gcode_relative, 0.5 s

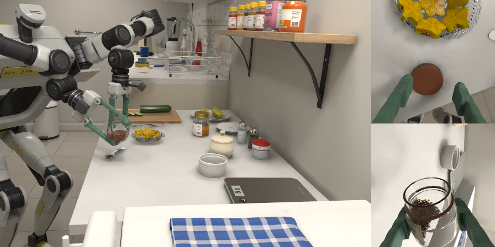R 747 -19 870, 86 22 -47, 37 36 85, 61. L 538 161 820, -3 -5 -100, 21 -98 5, 62. Camera 1510 -702 1188, -58 77 -27, 79 61 4

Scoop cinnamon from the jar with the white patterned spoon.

T1 G91 G1 X0.0 Y0.1 Z0.0 A0.0 B0.0 C0.0 S52.0
T2 G91 G1 X47.2 Y-37.6 Z11.0 A-9.7 B-15.6 C-32.4 S40.4
